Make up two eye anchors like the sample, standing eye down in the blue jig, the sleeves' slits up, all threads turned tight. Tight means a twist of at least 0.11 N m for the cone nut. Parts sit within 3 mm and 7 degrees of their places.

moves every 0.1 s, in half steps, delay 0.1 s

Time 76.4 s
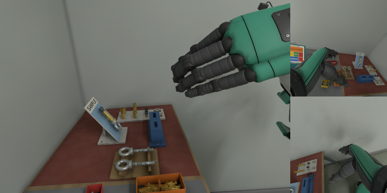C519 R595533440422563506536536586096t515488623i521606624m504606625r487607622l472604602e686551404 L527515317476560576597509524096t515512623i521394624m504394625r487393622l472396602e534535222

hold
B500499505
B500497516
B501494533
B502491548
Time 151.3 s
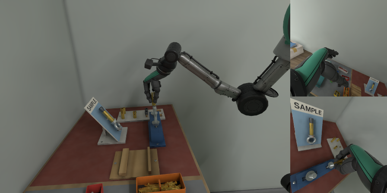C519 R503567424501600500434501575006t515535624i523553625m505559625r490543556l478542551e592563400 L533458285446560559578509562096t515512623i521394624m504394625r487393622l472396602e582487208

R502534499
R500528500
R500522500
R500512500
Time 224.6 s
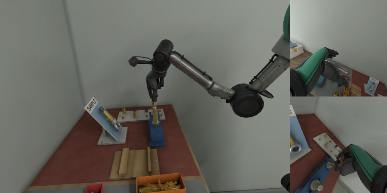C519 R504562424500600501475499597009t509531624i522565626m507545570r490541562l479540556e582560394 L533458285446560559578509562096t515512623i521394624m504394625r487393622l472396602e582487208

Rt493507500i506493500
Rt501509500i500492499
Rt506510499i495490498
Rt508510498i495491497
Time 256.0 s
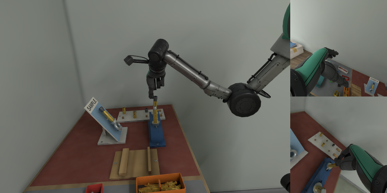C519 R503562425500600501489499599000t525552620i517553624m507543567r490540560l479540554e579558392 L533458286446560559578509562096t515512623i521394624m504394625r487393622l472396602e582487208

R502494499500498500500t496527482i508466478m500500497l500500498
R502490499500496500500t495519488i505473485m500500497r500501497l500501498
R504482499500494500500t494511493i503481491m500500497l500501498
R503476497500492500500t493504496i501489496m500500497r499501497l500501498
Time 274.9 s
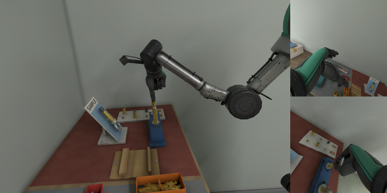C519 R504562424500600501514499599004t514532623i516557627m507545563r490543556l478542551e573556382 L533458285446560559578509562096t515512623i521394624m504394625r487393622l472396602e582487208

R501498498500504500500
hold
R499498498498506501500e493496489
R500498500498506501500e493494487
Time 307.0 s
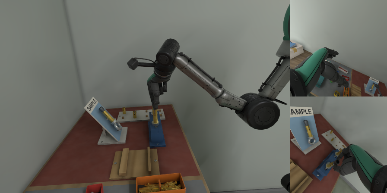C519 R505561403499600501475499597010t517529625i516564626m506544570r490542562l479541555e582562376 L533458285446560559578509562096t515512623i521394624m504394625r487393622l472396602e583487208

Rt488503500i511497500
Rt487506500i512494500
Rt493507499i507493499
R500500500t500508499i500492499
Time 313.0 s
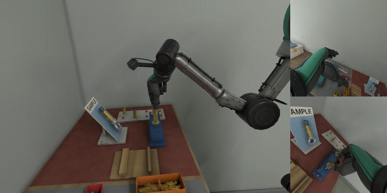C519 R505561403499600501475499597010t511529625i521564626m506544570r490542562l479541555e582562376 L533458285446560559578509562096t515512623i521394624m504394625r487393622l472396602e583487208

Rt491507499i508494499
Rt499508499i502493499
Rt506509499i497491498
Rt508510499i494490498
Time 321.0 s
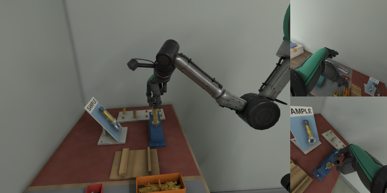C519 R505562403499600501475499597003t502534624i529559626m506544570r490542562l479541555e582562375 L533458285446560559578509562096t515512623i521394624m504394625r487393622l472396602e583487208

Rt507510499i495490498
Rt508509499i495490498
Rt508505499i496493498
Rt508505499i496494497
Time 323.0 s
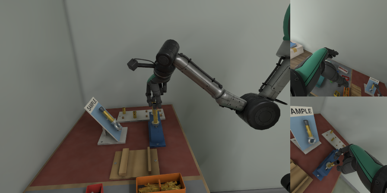C519 R505562403499600501475499597001t502535624i529558626m506544570r490542562l479541555e582562375 L533458285446560559578509562096t515512623i521394624m504394625r487393622l472396602e583487208

Rt509510498i494490497
Rt508505499i495493498
Rt508505500i496494498
Rt509505499i496494497
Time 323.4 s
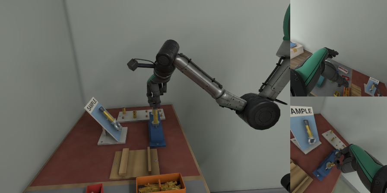C519 R504562403499600501475499597000t506537624i525556626m506544570r490542562l479541555e582562375 L533458285446560559578509562096t515512623i521394624m504394625r487393622l472396602e583487208

Rt509506498i496494497
Rt510506498i495493497
Rt510507497i495493497
Rt510509497i496492497
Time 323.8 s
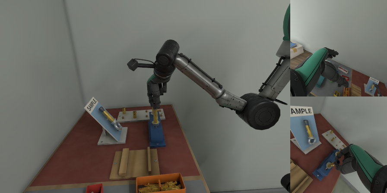C519 R504562403499600501475499597003t510533624i520559626m506544570r490542562l479541555e582562375 L533458285446560559578509562096t515512623i521394624m504394625r487393622l472396602e583487208

Rt509510497i497491497
hold
Rt503499500i498501500
Rt502496500i499504500
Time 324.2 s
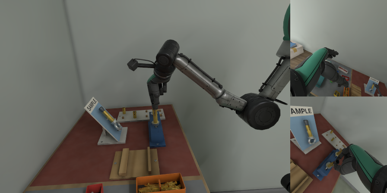C519 R505562403499600501475499597005t516532624i516560626m506544570r490542562l479541555e582562375 L533458285446560559578509562096t515512623i521394624m504394625r487393622l472396602e583487208

Rt501496500i500505500
Rt496497500i503503500
Rt490501500i508500500
Rt487505500i512496500
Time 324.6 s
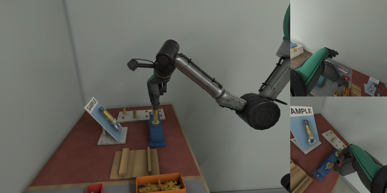C519 R505562403499600501475499597011t512528625i519564626m506544570r490542562l479541555e582562375 L533458285446560559578509562096t515512623i521394624m504394625r487393622l472396602e583487208

Rt489507500i511494500
Rt496507499i505493499
Rt503509499i497491498
Rt508510498i494490497
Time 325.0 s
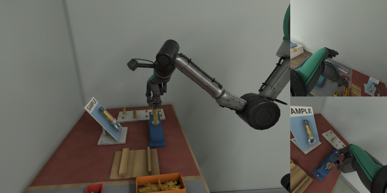C519 R505562403499600501475499597000t504537624i528556625m506544570r490542562l479541555e582562375 L533458285446560559578509562096t515512623i521394624m504394625r487393622l472396602e583487208

Rt509506499i495493498
hold
Rt508505499i496494498
Rt509506498i496494497
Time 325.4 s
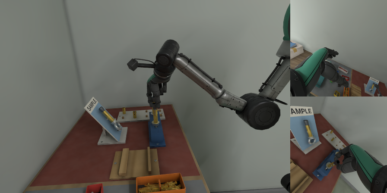C519 R505562403499600501475499597000t506536624i525556626m506544570r490542562l479541555e582562375 L533458285446560559578509562096t515512623i521394624m504394625r487393622l472396602e583487208

Rt509506498i495493497
Rt510507498i495493497
Rt510508498i495492497
Rt510509497i496492497
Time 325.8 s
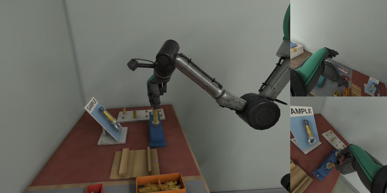C519 R505562403499600501475499597004t510533625i520559626m506544570r490542562l479541555e582562375 L533458285446560559578509562096t515512623i521394624m504394625r487393622l472396602e583487208

hold
Rt504500500i498501500
Rt502498500i499503500
Rt502496500i499505500
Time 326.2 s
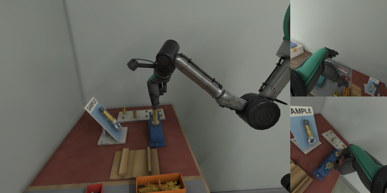C519 R505562403499600501475499597007t516531625i516561626m506544570r490542562l479541555e582562375 L533458285446560559578509562096t515512623i521394624m504394625r487393622l472396602e583487208

R500500500t499497499i501504499
Rt493499500i506502500
Rt488503500i511497500
Rt487506500i512494500
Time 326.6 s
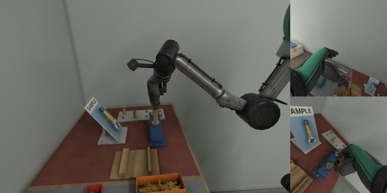C519 R504562403499600501475499597010t510529624i522564626m506544570r490542562l479541555e582562375 L533458285446560559578509562096t515512623i521394624m504394625r487393622l472396602e583487208

Rt493507500i507493500
Rt500508499i500492499
Rt506510499i495490498
Rt508510498i494490497
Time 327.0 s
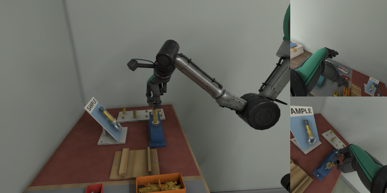C519 R505562403499600501475499597000t504537624i527555625m506544570r490542562l479541555e582562375 L533458285446560559578509562096t515512623i521394624m504394625r487393622l472396602e583487208

Rt509505499i496494498
hold
Rt509505499i496494497
Rt509506498i495494497
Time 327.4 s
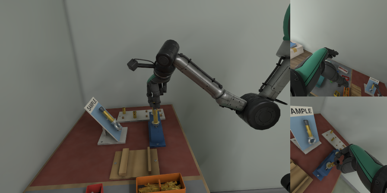C519 R505562403499600501475499597000t507536624i525556626m506544570r490542562l479541555e582562375 L533458285446560559578509562096t515512623i521394624m504394625r487393622l472396602e583487208

Rt510507498i495493497
Rt510508497i495493497
Rt510509497i496492497
Rt509510497i496491497
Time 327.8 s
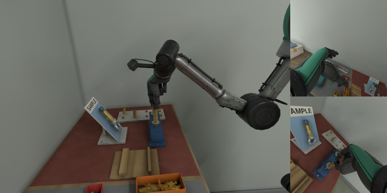C519 R505562403499600501475499597004t512533624i519559626m506544570r490542562l479541555e582562375 L533458285446560559578509562096t515512623i521394624m504394625r487393622l472396602e583487208

hold
Rt503499500i498502500
Rt501496500i499505500
Ri500505500
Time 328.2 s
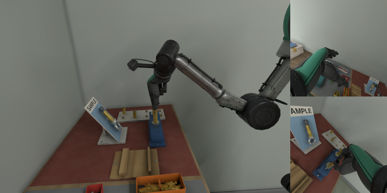C519 R505562403499600501475499597007t516531625i515562626m506544570r490542562l479541555e582562375 L533458285446560559578509562096t515512623i521394624m504394625r487393622l472396602e583487208

R500500500t495498500i504503500
Rt490501500i510499500
Rt487505500i513495500
Rt490507499i509493499
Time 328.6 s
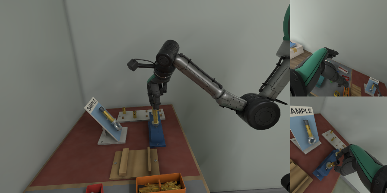C519 R504562403499600501475499597008t507530625i525563626m506544570r490542562l479541555e582562375 L533458285446560559578509562096t515512623i521394624m504394625r487393622l472396602e583487208

Rt497508499i503493499
Rt504509499i497491498
Rt508509499i495490498
Rt508506500i495493498
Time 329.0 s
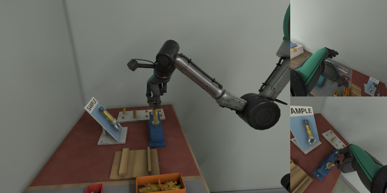C519 R505562403499600501475499597000t505538624i527555625m506544570r490542562l479541555e582562375 L533458285446560559578509562096t515512623i521394624m504394625r487393622l472396602e583487208

Rt508505499
Rt509505499i496494497
Rt509506498i495494497
Rt510506498
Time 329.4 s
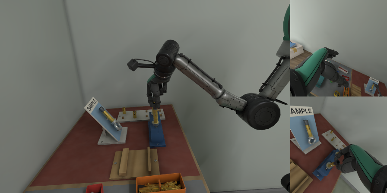C519 R505562403499600501475499597000t507536624i524557626m506544570r490542562l479541555e582562375 L533458285446560559578509562096t515512623i521394624m504394625r487393622l472396602e583487208

Rt510507497i495493497
Rt510508497i496492497
Rt509509497i496491497
Rt508510497
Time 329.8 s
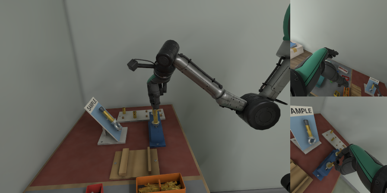C519 R505562403499600501475499597004t513532624i518559626m506544570r490542562l479541555e582562375 L533458285446560559578509562096t515512623i521394624m504394625r487393622l472396602e583487208

Rt504500500i498501500
Rt502497500i499504500
Rt501496500i499505500
Rt497497500i502503500
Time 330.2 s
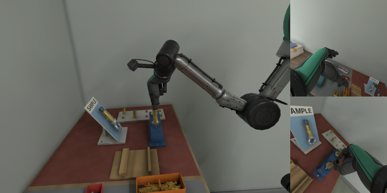C519 R505562403499600501475499597009t517530624i515563626m506544570r490542562l479541555e582562375 L533458285446560559578509562096t515512623i521394624m504394625r487393622l472396602e583487208

Rt492499500i508501500
Rt488503500i512497500
Rt488506500i511494500
Rt494508499i506493499
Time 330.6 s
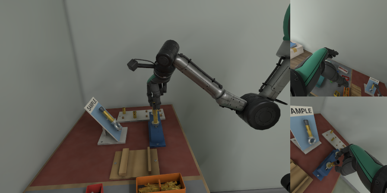C519 R505562403499600501475499597007t505531625i527561626m506544570r490542562l479541555e582562375 L533458285446560559578509562096t515512623i521394624m504394625r487393622l472396602e583487208

Rt502509499i499492498
Rt507510499i495490498
Rt508509499i494491498
Rt508505499i496493498
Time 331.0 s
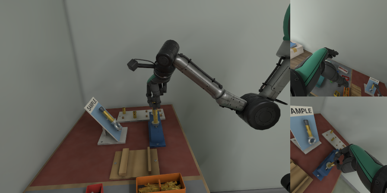C519 R505562403499600501475499597000t505538624i527555626m506544570r490542562l479541555e582562375 L533458285446560559578509562096t515512623i521394624m504394625r487393622l472396602e583487208

Rt508505499i496494497
Rt509505499i496494497
Rt509506498i495494497
Rt510507498i495493497
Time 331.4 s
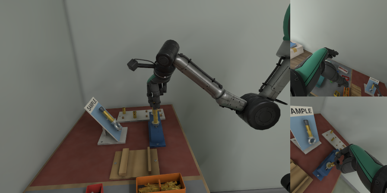C519 R505562403499600501475499597001t507535624i524557626m506544570r490542562l479541555e582562375 L533458285446560559578509562096t515512623i521394624m504394625r487393622l472396602e583487208

Rt510508497i495493497
Rt510509497i496492497
Rt509510497i497491497
hold
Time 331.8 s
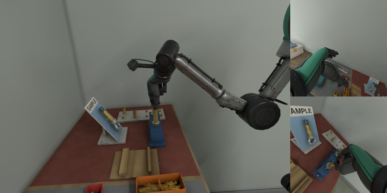C519 R505562403499600501475499597004t514533624i517560626m506544570r490542562l479541555e582562375 L533458285446560559578509562096t515512623i521394624m504394625r487393622l472396602e583487208

R500500500t503498500i498502500
Rt502495500i499505500
Rt499496500i500504500
Rt494498500i505502500
